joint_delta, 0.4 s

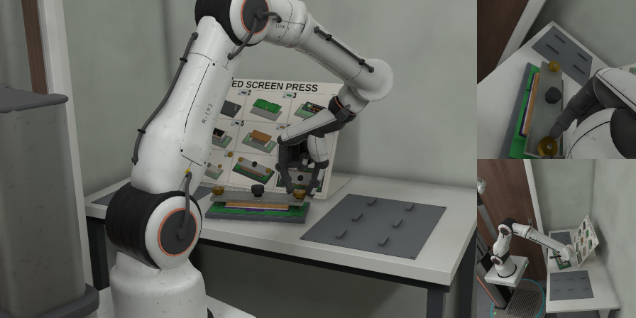R joints 3 25 93 10 96 -150, 568 107 66, -1 6 -100, -25 97 6, 14, tips 20 41 177, 22 89 178, 9 63 98, -14 58 88, -31 57 79. Torso joints 433. Base. Camera -497 -710 519, 70 66 -27, 68 -73 -3

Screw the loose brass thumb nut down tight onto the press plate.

R500499501500499501497t484504500i517497500m500500499r500500500l500500500
